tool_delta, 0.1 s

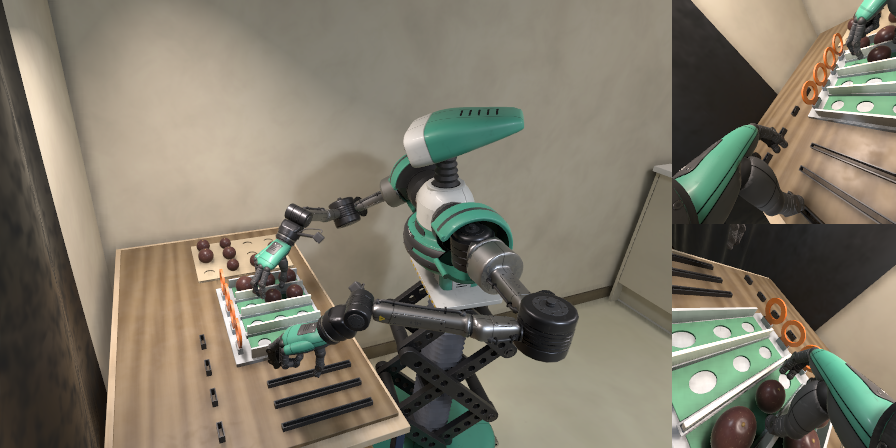R -153 755 1065, -6 100 -7, -66 -9 -74, 61, tips 15 9 125, 24 85 125, 6 85 125, -10 40 62, -22 39 56. L -53 703 717, -10 100 2, 97 10 -22, 71, tips 14 -4 125, 24 -90 126, 7 -89 125, -10 -40 66, -21 -39 59. Base. Camera 1681, 2 45 89, 100 -4 0

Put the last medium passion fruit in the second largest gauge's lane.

R463502473499499503503t500498500i500502500m500502500r500500502l501500502 L500500500500500500501t500500500i500500500m500500500r500500499l501500499 B500500500
